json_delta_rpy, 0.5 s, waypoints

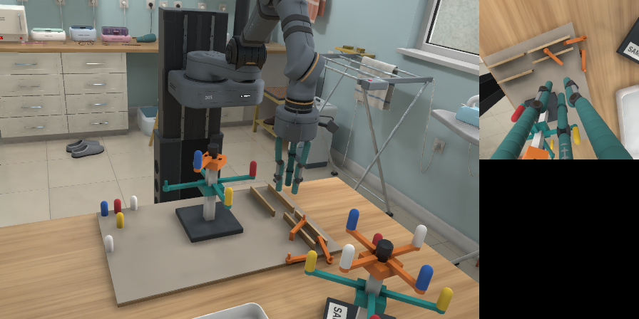R 587 33 995, 0 2 -100, 92 40 1, 30. Base. Camera 1320 -473 1467, -81 40 -43, 41 91 9

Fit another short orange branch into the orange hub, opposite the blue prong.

{"arm": {"position": {"x": 0.3, "y": 44.1, "z": -78.7}, "rotation": {"roll": 1.2, "pitch": 0.9, "yaw": 7.0}, "grip": 0.21}, "base": {"forward": 0.0, "left": -0.2, "turn_left": 0.0}}
